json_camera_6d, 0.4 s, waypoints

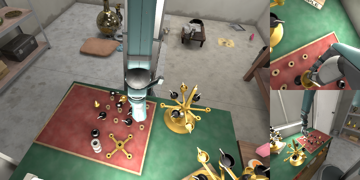R 13 83 654, -9 5 99, 6 100 -5, 0, tips 15 38 124, 16 54 126, 6 43 70. Base. Camera 700, 3 -64 -77
{"arm": {"position": [0.013, 0.083, 0.654], "rotation": [0.994, -0.055, 0.090, 0.059, 0.997, -0.048], "gripper": 0.000, "thumb": [0.015, 0.038, 0.124], "index": [0.016, 0.054, 0.126], "middle": [0.006, 0.043, 0.070]}, "base": [0.000, 0.000, 0.000]}

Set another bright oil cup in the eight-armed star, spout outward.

{"arm": {"position": [0.110, 0.057, 0.655], "rotation": [0.986, 0.149, -0.080, -0.153, 0.987, -0.044], "gripper": 0.000, "thumb": [0.016, 0.042, 0.123], "index": [0.017, 0.050, 0.124], "middle": [0.006, 0.043, 0.070]}, "base": [0.000, 0.000, 0.000]}
